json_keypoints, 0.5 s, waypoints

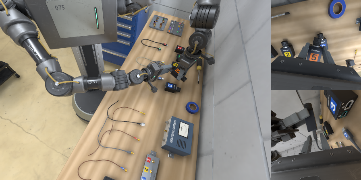R 384 390 93, -15 98 -10, -9 -12 -99, 28. L 444 441 95, 12 -2 -99, 47 -88 7, 43. Camera 768 16 609, -49 26 -83, 32 94 11
{"right": {"points": [402.2, 271.7, 105.5, 385.8, 392.5, 116.9, 381.6, 386.8, 69.1]}, "left": {"points": [430.2, 444.0, 214.5, 459.2, 413.5, 97.7, 429.7, 469.4, 93.0]}}

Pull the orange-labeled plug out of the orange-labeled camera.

{"right": {"points": [401.5, 270.8, 107.5, 383.1, 389.7, 103.8, 381.3, 387.1, 83.8]}, "left": {"points": [430.1, 444.0, 215.1, 456.7, 417.7, 98.0, 431.8, 465.0, 93.9]}}
